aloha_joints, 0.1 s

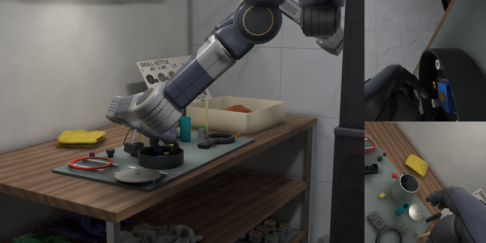R joints 76 78 -58 110 85 -87 6, 440 -299 331, 0 0 -100, 92 39 0, 96, tips 15 -12 123, 21 106 124, 4 106 125, -13 107 122, -28 104 102. L joints 28 49 -78 58 109 -72 -153, 489 -10 44, 35 -65 -68, 86 50 -3, 13, tips 16 -27 124, 15 -67 126, 7 -44 74, -10 -41 65, -21 -39 59. Torso joints 673. Base. Camera -445 1311 456, 54 -82 -20, -83 -55 -1
[0.494, 0.852, -1.354, 1.016, 1.909, -1.259, -2.673, 0.14, 0.016, -0.027, 0.124, 0.015, -0.067, 0.126, 0.007, -0.044, 0.074, -0.010, -0.041, 0.065, -0.021, -0.039, 0.059, 1.334, 1.368, -1.012, 1.918, 1.483, -1.519, 0.102, 1.00, 0.015, -0.012, 0.123, 0.021, 0.106, 0.124, 0.004, 0.106, 0.125, -0.013, 0.107, 0.122, -0.028, 0.104, 0.102, 0.673, 0.000, 0.000, 0.000]

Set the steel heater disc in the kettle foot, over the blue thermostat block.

[0.547, 0.905, -1.391, 1.119, 1.899, -1.257, -2.509, 0.14, 0.016, -0.026, 0.124, 0.015, -0.066, 0.126, 0.007, -0.043, 0.074, -0.010, -0.040, 0.066, -0.021, -0.039, 0.059, 1.335, 1.366, -1.015, 1.920, 1.481, -1.518, 0.102, 1.00, 0.015, -0.012, 0.123, 0.021, 0.106, 0.124, 0.004, 0.106, 0.125, -0.013, 0.107, 0.122, -0.028, 0.104, 0.102, 0.674, 0.000, 0.000, 0.000]
